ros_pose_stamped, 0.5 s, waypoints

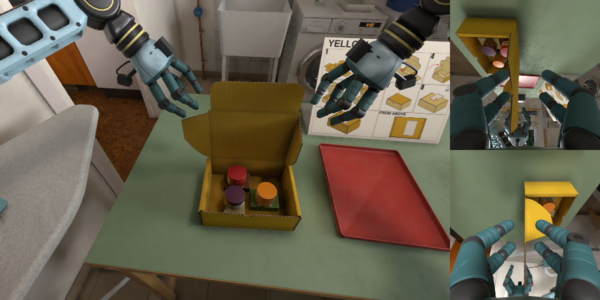R 493 -193 237, -3 47 -88, -100 0 3, 28, tips 19 -22 131, 19 22 131, -19 22 131, -19 -22 131. L 522 97 231, -3 -60 -80, 100 -1 -3, 44, tips 19 30 131, 19 -30 131, -19 -30 131, -19 30 131. Base. Head 2 47. Camera 133 3 492, 68 3 -73, 4 -100 0
right_pose: {position: {x: 0.4929, y: -0.1927, z: 0.2367}, orientation: {x: -0.682, y: 0.689, z: 0.184, w: 0.162}}
right_gripper: {position: 0.0281}
right_thumb: {thumb_x: 0.0189, thumb_y: -0.0222, thumb_z: 0.1310}
right_index: {index_x: 0.0186, index_y: 0.0221, index_z: 0.1311}
right_middle: {middle_x: -0.0186, middle_y: 0.0221, middle_z: 0.1309}
right_ring: {ring_x: -0.0186, ring_y: -0.0223, ring_z: 0.1310}
left_pose: {position: {x: 0.5224, y: 0.0969, z: 0.2314}, orientation: {x: 0.672, y: 0.670, z: -0.232, w: 0.211}}
left_gripper: {position: 0.0439}
left_thumb: {thumb_x: 0.0188, thumb_y: 0.0301, thumb_z: 0.1312}
left_index: {index_x: 0.0186, index_y: -0.0300, index_z: 0.1309}
left_middle: {middle_x: -0.0186, middle_y: -0.0301, middle_z: 0.1311}
left_ring: {ring_x: -0.0186, ring_y: 0.0298, ring_z: 0.1306}
base: {forward: 0.0000, left: 0.0000, turn_left: 0.000}
head: {pan: 0.038, tilt: 0.821}

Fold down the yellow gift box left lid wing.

right_pose: {position: {x: 0.4956, y: -0.1848, z: 0.2489}, orientation: {x: -0.692, y: 0.700, z: 0.134, w: 0.115}}
right_gripper: {position: 0.0290}
right_thumb: {thumb_x: 0.0189, thumb_y: -0.0230, thumb_z: 0.1309}
right_index: {index_x: 0.0186, index_y: 0.0228, index_z: 0.1313}
right_middle: {middle_x: -0.0186, middle_y: 0.0230, middle_z: 0.1307}
right_ring: {ring_x: -0.0186, ring_y: -0.0229, ring_z: 0.1311}
left_pose: {position: {x: 0.5509, y: 0.1123, z: 0.1668}, orientation: {x: 0.590, y: 0.596, z: -0.394, w: 0.376}}
left_gripper: {position: 0.0440}
left_thumb: {thumb_x: 0.0188, thumb_y: 0.0303, thumb_z: 0.1313}
left_index: {index_x: 0.0186, index_y: -0.0302, index_z: 0.1307}
left_middle: {middle_x: -0.0186, middle_y: -0.0305, middle_z: 0.1312}
left_ring: {ring_x: -0.0186, ring_y: 0.0299, ring_z: 0.1305}
base: {forward: 0.0001, left: 0.0000, turn_left: 0.000}
